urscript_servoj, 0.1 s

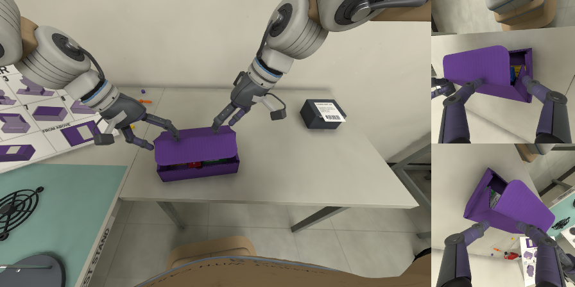R joints 126 27 -103 110 -56 22 58, 396 -80 984, 13 39 -91, -59 77 25, 46, tips 0 -32 146, 0 31 147. L joints 117 30 -98 107 -60 25 78, 386 90 958, -1 -44 -90, 15 89 -44, 69, tips 0 42 146, 0 -43 146. Torso joints 408. Base. Head -9 50. Camera 106 -11 1272, 63 -10 -77, -15 -99 0
servoj([2.2038, 0.4711, -1.7971, 1.9211, -0.9829, 0.3819, 1.0118]) # right
rq_move(161) # right
set_thumb([0.000, -0.032, 0.146]) # right
set_index([0.000, 0.031, 0.147]) # right
servoj([2.0424, 0.5286, -1.7186, 1.8612, -1.0451, 0.4434, 1.3555]) # left
rq_move(116) # left
set_thumb([0.000, 0.042, 0.146]) # left
set_index([0.000, -0.043, 0.146]) # left
set_torso([0.408])
set_base([0.000, 0.000, 0.0000])
set_head([-0.1502, 0.8810])

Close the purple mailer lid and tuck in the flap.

servoj([2.2151, 0.4640, -1.7954, 1.9488, -0.9760, 0.3421, 0.9518]) # right
rq_move(160) # right
set_thumb([0.000, -0.033, 0.146]) # right
servoj([2.0424, 0.5248, -1.7203, 1.8548, -1.0471, 0.4443, 1.3534]) # left
rq_move(147) # left
set_index([0.000, -0.039, 0.146]) # left
set_head([-0.1480, 0.8801])
